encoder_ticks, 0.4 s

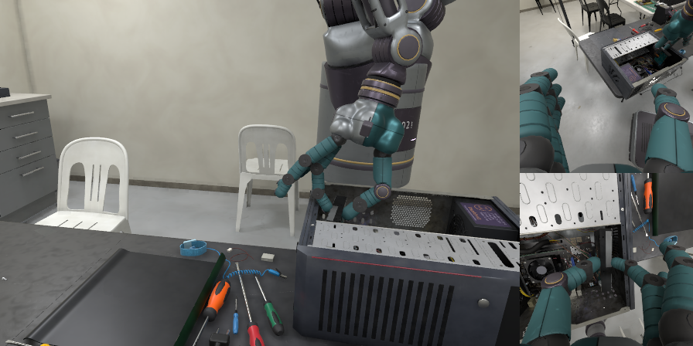R joints 56 37 23 138 71 -48 30, 348 -509 171, -6 -32 -95, -80 -56 24, 21, tips 0 -27 231, 37 124 232, 0 22 233, -37 138 227. L joints 8 37 -4 121 71 43 -64, 621 -3 386, 20 -82 -54, -97 -23 -1, 202, tips 0 120 232, 37 -117 234, 0 -117 234, -37 -117 234. Torso joints 239. Camera 852 -1088 489, -77 56 -31, 58 81 2
2686,2469,2310,3613,2855,1505,2389,21,0,-27,231,37,124,232,0,22,233,-37,138,227,2141,2465,2005,3423,2861,2536,1324,202,0,120,232,37,-117,234,0,-117,234,-37,-117,234,239

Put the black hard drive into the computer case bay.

2686,2472,2308,3612,2850,1506,2392,6,0,-9,224,37,125,232,0,1,224,-37,142,224,2141,2465,2005,3423,2861,2536,1324,202,0,120,232,37,-117,234,0,-117,234,-37,-117,234,240
